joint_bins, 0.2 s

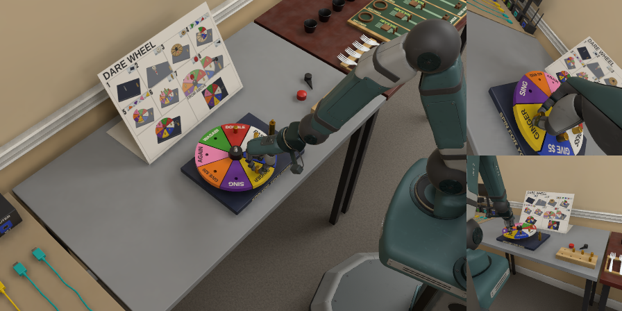R joints -8 17 137 -17 0, 508 75 82, 9 1 -100, 99 13 9, 1, tips 17 35 124, 16 56 125, 7 45 63. Torso joints 566. Base. Camera 158 861 1224, 29 -55 -78, -88 -47 -1

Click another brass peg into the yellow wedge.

128 124 128 132 128 0 128 128 128 128 128 128 128 128 128 128 128 128 128
